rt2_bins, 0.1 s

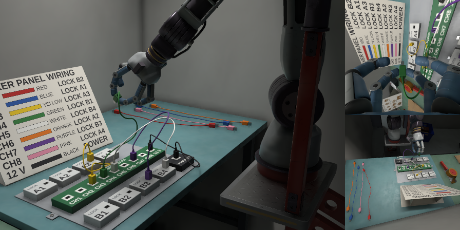R 733 150 239, 65 12 -75, -75 -1 -66, 46, tips 18 -31 130, 18 32 130, -18 14 145, -18 -13 145. Base. Camera 50 986 533, 50 -81 -31, -85 -53 1

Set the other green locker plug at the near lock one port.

0 124 137 127 135 131 132 162 128 128 128 128 128 128 128 128 128 128 128 128 128 128 128
